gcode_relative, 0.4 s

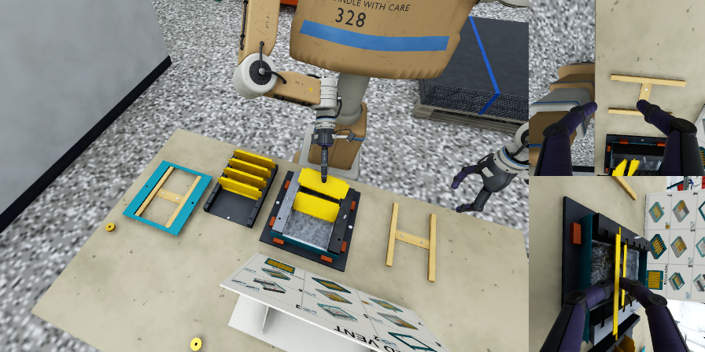R 322 -34 80, 77 18 -61, 63 -8 77, 0, tips 0 -5 145, 0 6 146. L 342 309 143, 0 -9 -100, 100 1 0, 55, tips 0 36 146, 0 -36 147. Base. Camera 798 -99 740, -55 -14 -82, -24 97 -1

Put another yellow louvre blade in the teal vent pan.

T1 G91 G1 X6.7 Y-0.6 Z-5.9 A0.3 B-0.4 C0.5 S0.0
